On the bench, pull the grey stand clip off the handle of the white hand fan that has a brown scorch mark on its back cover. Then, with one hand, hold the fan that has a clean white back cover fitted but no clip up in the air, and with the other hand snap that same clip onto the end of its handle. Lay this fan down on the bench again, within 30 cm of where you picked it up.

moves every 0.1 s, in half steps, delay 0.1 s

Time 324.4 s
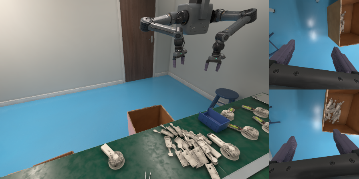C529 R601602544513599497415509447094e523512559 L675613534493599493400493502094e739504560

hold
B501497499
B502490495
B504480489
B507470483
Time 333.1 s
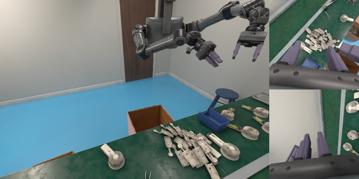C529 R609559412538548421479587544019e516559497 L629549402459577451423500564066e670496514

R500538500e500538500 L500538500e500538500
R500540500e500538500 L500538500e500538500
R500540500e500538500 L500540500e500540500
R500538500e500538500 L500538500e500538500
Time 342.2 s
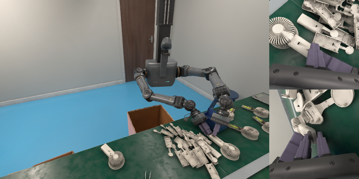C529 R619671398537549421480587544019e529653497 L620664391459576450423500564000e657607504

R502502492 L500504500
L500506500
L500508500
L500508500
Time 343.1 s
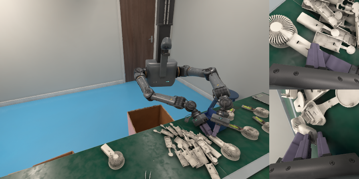C529 R619671397537549421480587544020e530652497 L620666391458576450423500564000e658608504

R502488496 L500518500
R504484495 L499524503
R504482495 L499530503
R504480495
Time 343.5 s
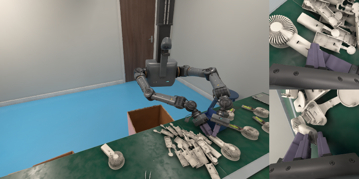C529 R619671397536550421479587545021e531651498 L620666391458575449423500564000e659608504

R504480495496500498500
L498530504505500497500
hold
R504478495 L499534506
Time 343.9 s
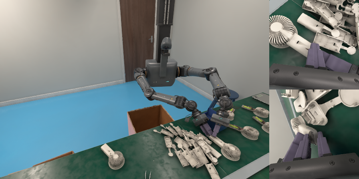C529 R619671397536550421478586545021e531650498 L620666390458575449423501564000e659608504

R504464492 L497548507
R506450494 L498564508
R497450514
R486456538 L498562511
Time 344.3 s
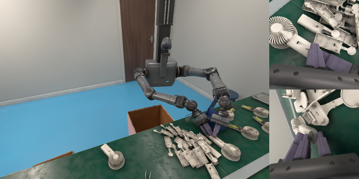C529 R619670397535552422477585547023e530650497 L620666390458574447423502564000e660609504

R483476543 L498544508
R486500540 L497524507
R489510524 L497522507
L496522505
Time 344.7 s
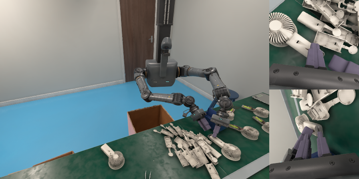C529 R616665404537548421479587544019e523655497 L620667391460577450423501564000e658608503

hold
hold
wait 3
R499504506
R497504507
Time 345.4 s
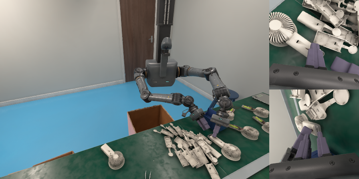C529 R616665404537548421480588544019e523655497 L620667391460577450423501564000e657608503

hold
hold
hold
R501510502 L498510501501502502500
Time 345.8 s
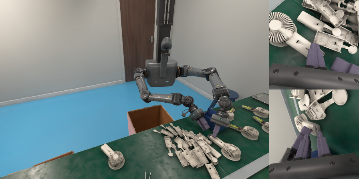C529 R615665405537548421480588544019e522655497 L620667391460577450423501564000e657608503

R503518498 L501500497
R504522492 L503492493499502503500
R507522488 L504486492
R507518486 L503488493498502501500
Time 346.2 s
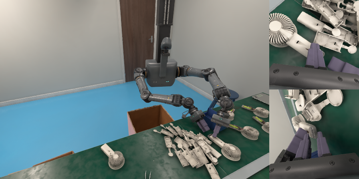C529 R616670403537549421479587544019e524656497 L620666390458577451424500565000e655609503

R507512486
R506508487
R506504487
R506502484
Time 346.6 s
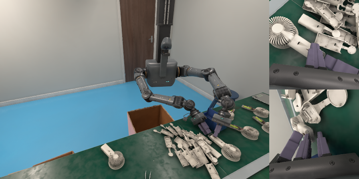C529 R618671400537548421480587544019e527654497 L620665390458577452425500566000e655609502

R508502483
R509502485
R506502487
L500502500
